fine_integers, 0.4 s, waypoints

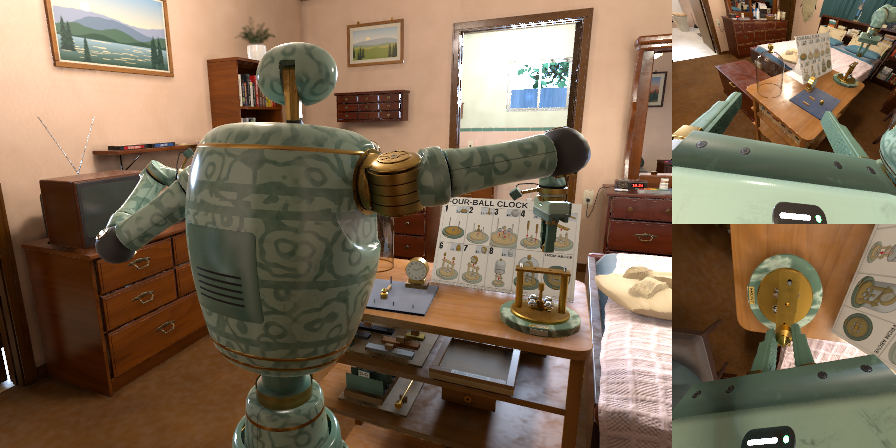R 556 -413 208, 0 0 -100, 86 51 0, 21. L 277 454 331, 77 -59 -26, -63 -77 -11, 110. Base. Camera -656 -623 537, 79 57 -23, 58 -82 -2
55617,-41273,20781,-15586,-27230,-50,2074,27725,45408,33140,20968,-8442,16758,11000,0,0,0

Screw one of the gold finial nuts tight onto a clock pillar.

56842,-45963,17959,-15610,-27282,22,13,27727,45385,33152,20970,-8445,16757,11000,3,15,-1
